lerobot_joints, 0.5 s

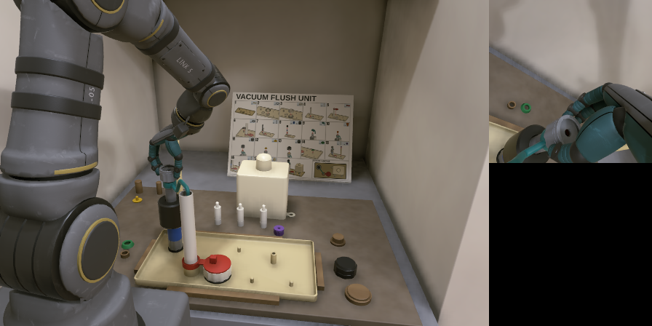R joints 7 12 -7 113 45 59 -109, 435 16 223, 0 -1 -100, 36 93 -1, 31, tips 12 17 105, 18 60 105, 3 61 105. Torso joints 573. Base. Camera -222 -237 541, 91 12 -40, 13 -99 0
{"j1.pos": 7.1, "j2.pos": 12.1, "j3.pos": -7.3, "j4.pos": 113.2, "j5.pos": 45.3, "j6.pos": 59.4, "j7.pos": -108.8, "grip.pos": 38, "thumb_x.pos": 12.3, "thumb_y.pos": 16.8, "thumb_z.pos": 104.6, "index_x.pos": 18.2, "index_y.pos": 60.1, "index_z.pos": 105.1, "middle_x.pos": 3.1, "middle_y.pos": 60.6, "middle_z.pos": 105.3, "t1.pos": 573.0, "forward.pos": 0.0, "left.pos": 0.0, "turn_left.pos": 0.0}

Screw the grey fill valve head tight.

{"j1.pos": 3.7, "j2.pos": -5.1, "j3.pos": 0.5, "j4.pos": 133.4, "j5.pos": 27.2, "j6.pos": 17.7, "j7.pos": -36.8, "grip.pos": 20, "thumb_x.pos": 14.0, "thumb_y.pos": 33.8, "thumb_z.pos": 100.8, "index_x.pos": 17.8, "index_y.pos": 50.5, "index_z.pos": 103.0, "middle_x.pos": 3.3, "middle_y.pos": 55.6, "middle_z.pos": 104.0, "t1.pos": 573.0, "forward.pos": 0.1, "left.pos": 0.0, "turn_left.pos": 0.0}
